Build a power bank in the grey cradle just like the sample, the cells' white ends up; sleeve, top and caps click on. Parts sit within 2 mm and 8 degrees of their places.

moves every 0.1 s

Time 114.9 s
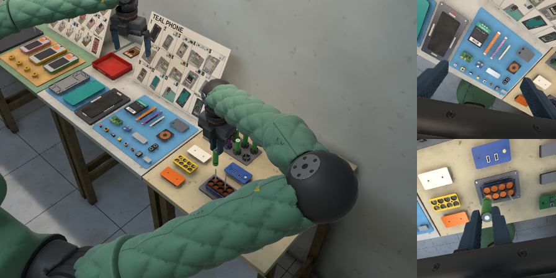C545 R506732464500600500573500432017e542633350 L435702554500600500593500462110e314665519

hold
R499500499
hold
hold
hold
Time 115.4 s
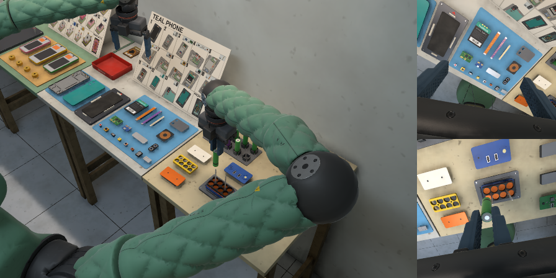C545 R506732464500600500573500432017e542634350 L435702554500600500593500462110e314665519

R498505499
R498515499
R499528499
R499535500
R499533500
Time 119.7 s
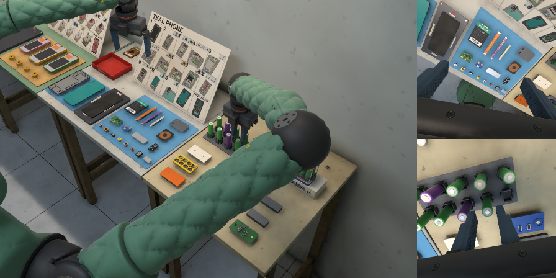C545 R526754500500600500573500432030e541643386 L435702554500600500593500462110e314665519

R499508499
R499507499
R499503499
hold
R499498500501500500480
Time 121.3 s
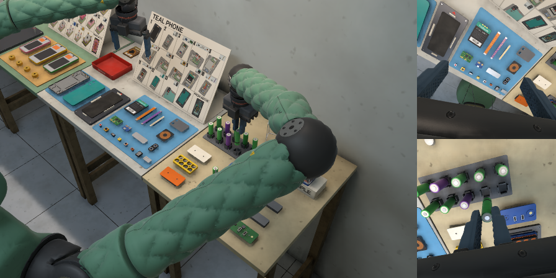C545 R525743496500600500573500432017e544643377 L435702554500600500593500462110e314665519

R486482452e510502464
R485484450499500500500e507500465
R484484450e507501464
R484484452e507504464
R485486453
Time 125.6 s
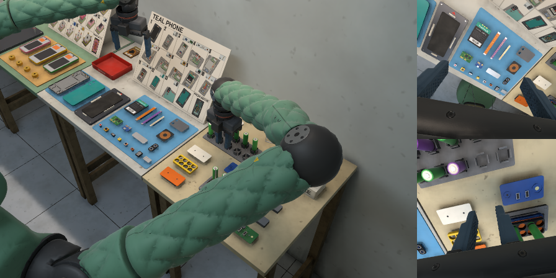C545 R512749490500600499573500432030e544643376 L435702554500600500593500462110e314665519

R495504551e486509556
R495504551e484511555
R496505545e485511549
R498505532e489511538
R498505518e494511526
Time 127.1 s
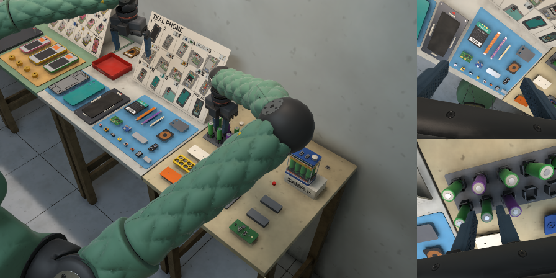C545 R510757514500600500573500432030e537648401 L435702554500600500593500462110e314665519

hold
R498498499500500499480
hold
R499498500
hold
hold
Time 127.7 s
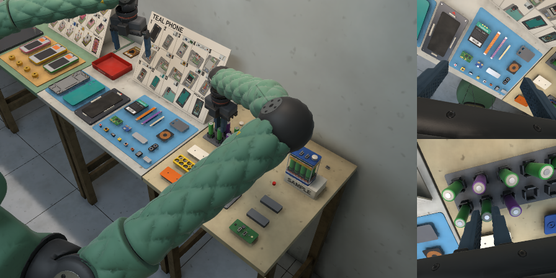C545 R510757514500600500573500432017e537647402 L435702554500600500593500462110e314665519

hold
R499492499500500500504
R499484499
R498470499e499499499
R498461496e507506492
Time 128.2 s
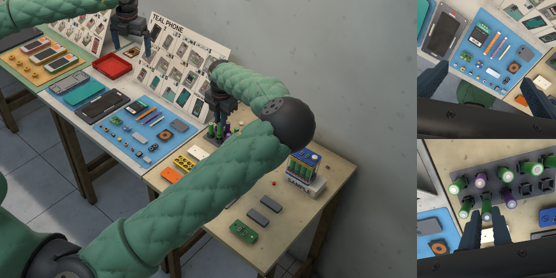C545 R510748514500600500573500432017e537646399 L435702554500600500593500462110e314665519

R499466479e513507481
R500477462e514501471
R499483453e513498465
R498486451e513500464
R498487451
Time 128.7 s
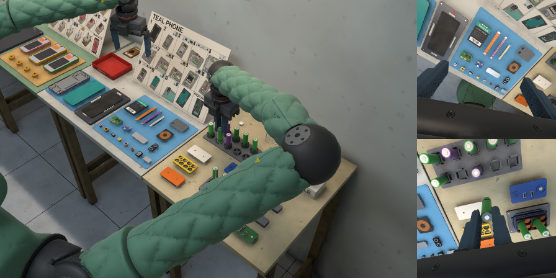C545 R510738493500600501573500432017e545645378 L435702554500600500593500462110e314665519

R499487450
R499487449
R498488450
R498488452
R499489457e510514466
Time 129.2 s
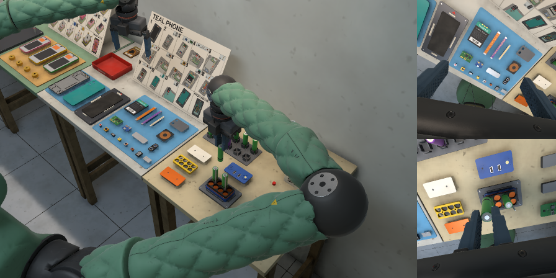C545 R509732467500600501573500432017e550647352 L435702554500600500593500462110e314665519

R499495470
R498501484
R498501495
hold
R499498499
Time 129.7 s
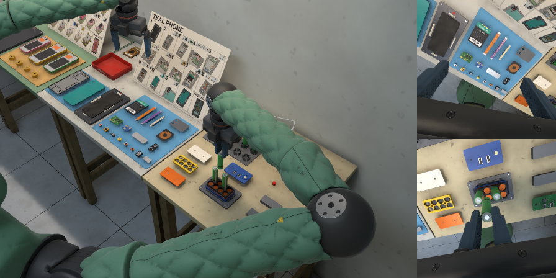C545 R509732461500600500573500432017e552651345 L435702554500600500593500462110e314665519

R499498498
hold
hold
R499504499
R498511499
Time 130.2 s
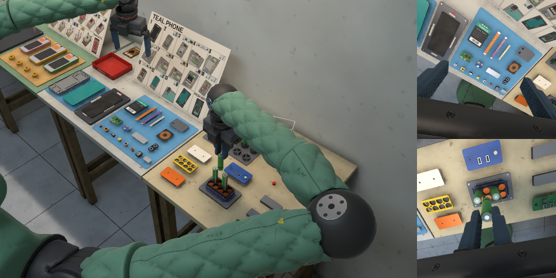C545 R509734460500600500573500432017e553651344 L435702554500600500593500462110e314665519

R498522499
R499530499
R499531499
R499526499
R499518499e503508512
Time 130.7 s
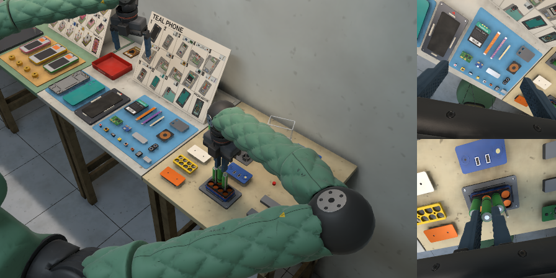C545 R509749460500600499573500432017e554654348 L435702554500600500593500462110e314665519

R498510499
hold
hold
R499498499
hold
R499499499500500500510
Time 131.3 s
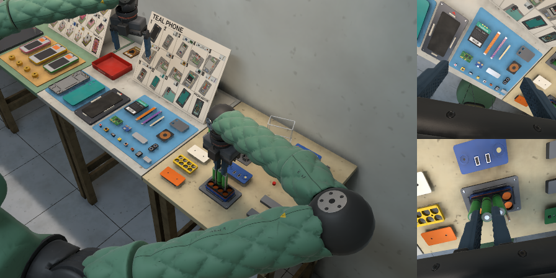C545 R509751460500600500573500432017e555656349 L435702554500600500593500462110e314665519

R499498499500500500508
hold
hold
hold
hold
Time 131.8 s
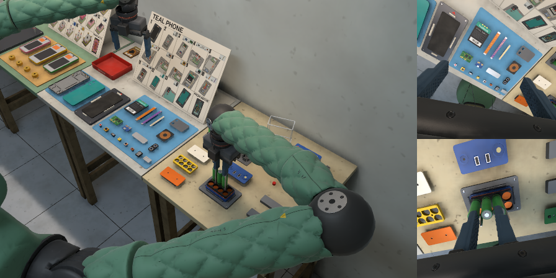C545 R509751460500600500573500432025e555656349 L435702554500600500593500462110e314665519

hold
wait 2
R498493503
R498489509500500500505
R496492525
R494498540
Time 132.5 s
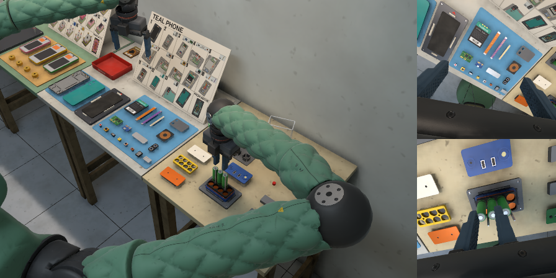C545 R509748465500600500573500432029e553653354 L435702554500600500593500462110e314665519

R492501551
R492502553e486494560
R492502554
R493502552
R493501552
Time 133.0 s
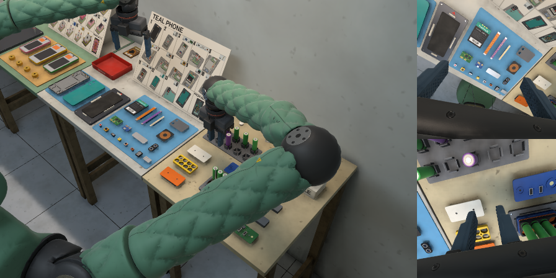C545 R506750494500600499573499432030e545648383 L435702554500600500593500462110e314665519

R492500553
R493501551
R493502548
R495503532e488514535
R497504518
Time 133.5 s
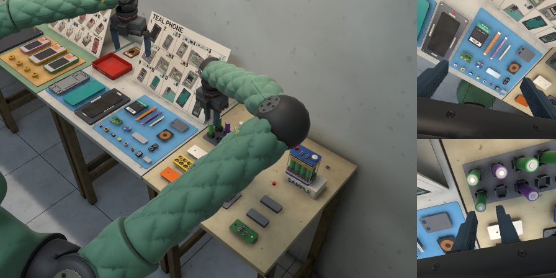C545 R503752519500600499573499432030e536650406 L435702554500600500593500462110e314665519

R499502506
hold
hold
hold
R499502500
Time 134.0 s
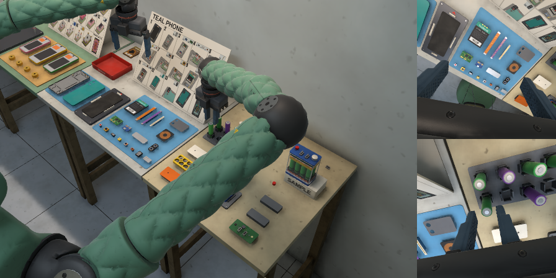C545 R503753521500600500573500432030e536651407 L435702554500600500593500462110e314665519

R499506500
R499507499
R499506499
R499503499
hold
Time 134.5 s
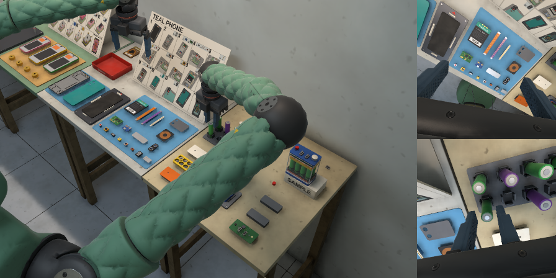C545 R503757521500600500573500432030e536652408 L435702554500600500593500462110e314665519

hold
R499498499501500500480
hold
hold
hold
R498499500
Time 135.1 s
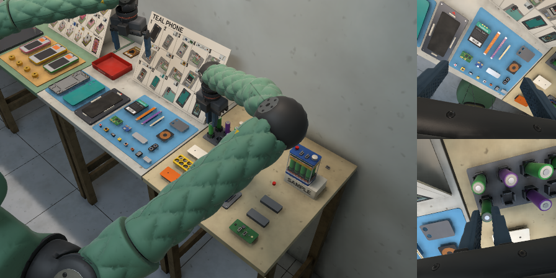C545 R503757521500600500573500432017e536652408 L435702554500600500593500462110e314665519

hold
R499499500500500500504
hold
R499498499
hold
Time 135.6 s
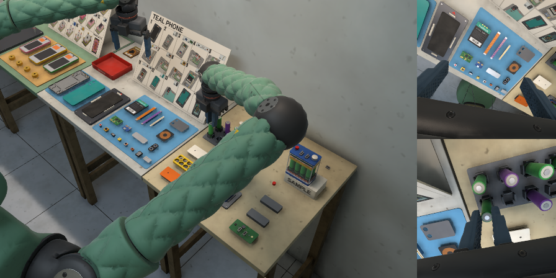C545 R503757521500600500573500432017e536652408 L435702554500600500593500462110e314665519

hold
R499492499
R499482499
R499468498
R500458494
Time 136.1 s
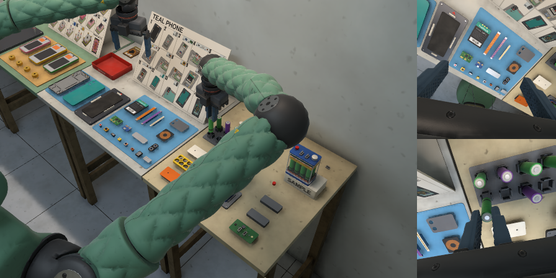C545 R503748521500600501573501432017e536649406 L435702554500600500593500462110e314665519

R503460480
R507470464
R509480453
R510489449e518503463
R511492448e519507461
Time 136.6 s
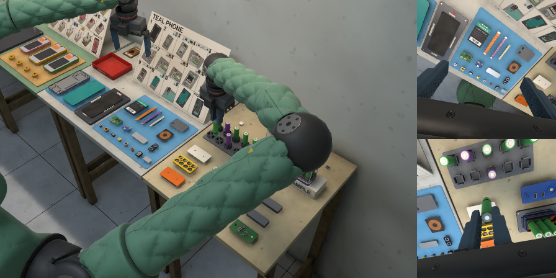C545 R507736499500600501573501432017e542644385 L435702554500600500593500462110e314665519

R511493447e518508458
R510492447e516509458
R510491446e515512455
R510492447e514515455
R511492448e513518456
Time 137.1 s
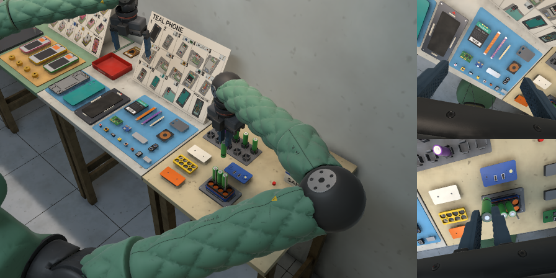C545 R513733471500600501573501432017e551649356 L435702554500600500593500462110e314665519

R511492450e513521456
R509494454e510522461
R506498467e507518475
R503501482e504511490
R500502492e501504501
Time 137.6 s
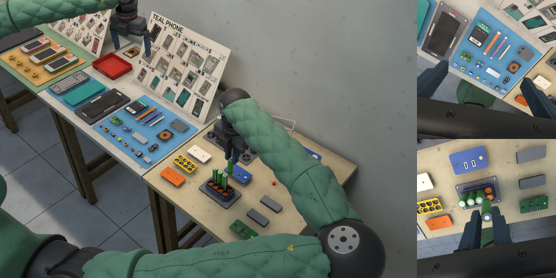C545 R517732454500600501573501432017e556659335 L435702554500600500593500462110e314665519

Re500500505
R499498499
hold
hold
hold
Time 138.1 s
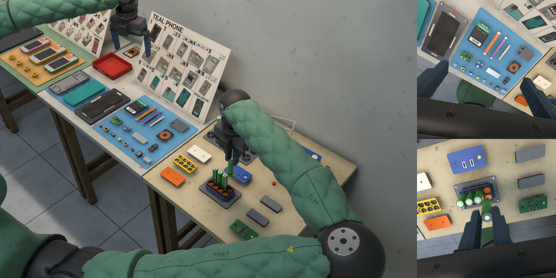C545 R517732453500600500573500432017e556660334 L435702554500600500593500462110e314665519

R499503499
R500511499
R500522499
R499531499
R499531499e504508513
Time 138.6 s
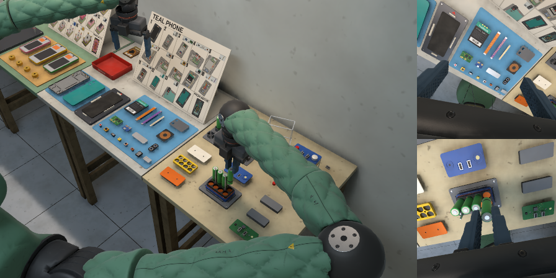C545 R517743453500600500573500432017e557662335 L435702554500600500593500462110e314665519

R498526499e504508512
R498517499
R499510499
R499503499
hold
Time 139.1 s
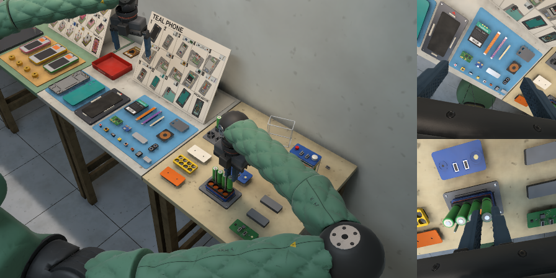C545 R517751453500600500573500432017e558665337 L435702554500600500593500462110e314665519

hold
R499498499500500500510
R499499499500500500508
hold
hold
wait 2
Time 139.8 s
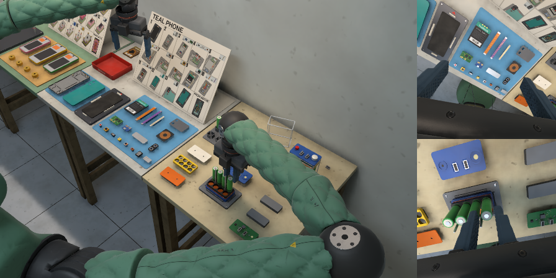C545 R517751453500600500573501432025e558665337 L435702554500600500593500462110e314665519

R501492503
R504488509500500499505
R510491524
R517499539
R522503549e494488551
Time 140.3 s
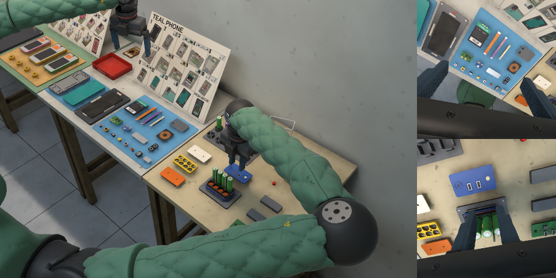C545 R523749466500600500573500432030e556659346 L435702554500600500593500462110e314665519

R523503551e493492552
R523503549e492495552
R522501548e491498552
R522501548e491501552
R520502544
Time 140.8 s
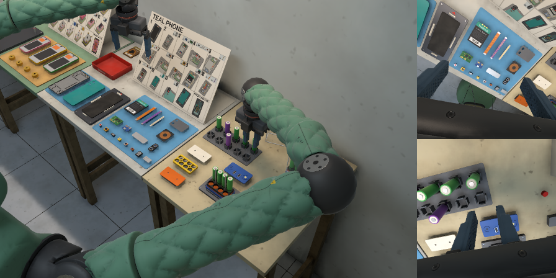C545 R536751492500600500573500432030e552656370 L435702554500600500593500462110e314665519

R514504531
R508505519
R504502507
hold
hold
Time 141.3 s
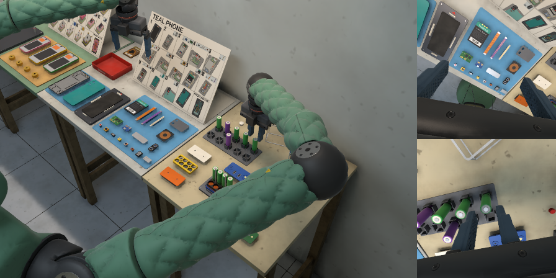C545 R540753500500600500573500432030e551657379 L435702554500600500593500462110e314665519

hold
R499503500
R499506500
R499508499
R499506499
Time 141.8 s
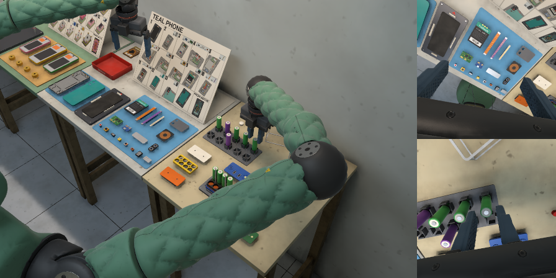C545 R540757500500600500573500432030e551658380 L435702554500600500593500462110e314665519

R498503499
R498499499500500500500
hold
R499498500500500500480
hold
hold
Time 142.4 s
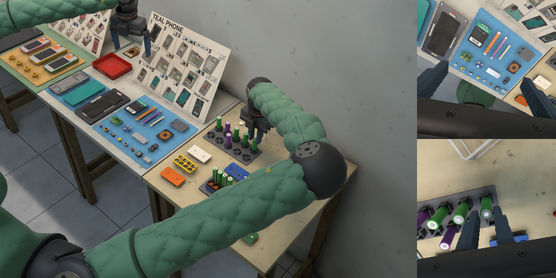C545 R540757500500600500573500432018e551658380 L435702554500600500593500462110e314665519

hold
hold
hold
R499491499500500500504
R499481499
R498467498
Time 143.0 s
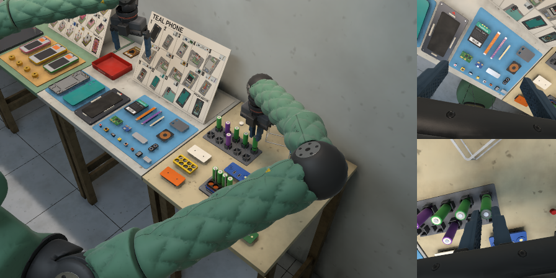C545 R540753500500600500573500432017e551657379 L435702554500600500593500462110e314665519

R494459494
R482464482
R470477469e501494483
R465483462e503497478
R464485461e503497478
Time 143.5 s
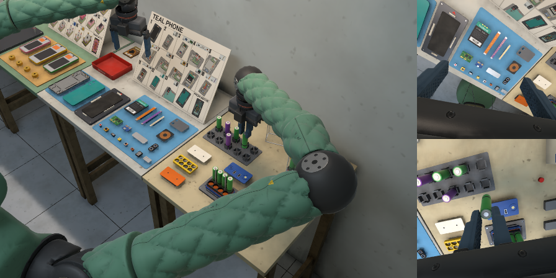C545 R527738487501600501573500432017e551651367 L435702554500600500593500462110e314665519

R463485460e502497479
R463486461e501497481
R462486461e501498482
R462485461e500497482
R465486463e500498484
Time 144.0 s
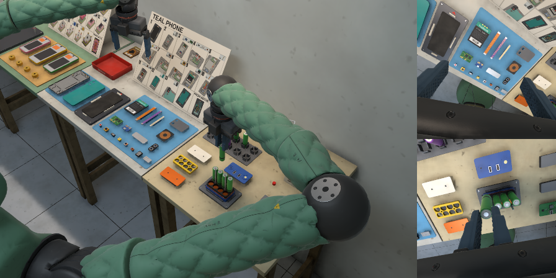C545 R508731466501600501573500432017e551649351 L435702554500600500593500462110e314665519

R468488467e500499488
R480498480
R491508492
R497508498
hold
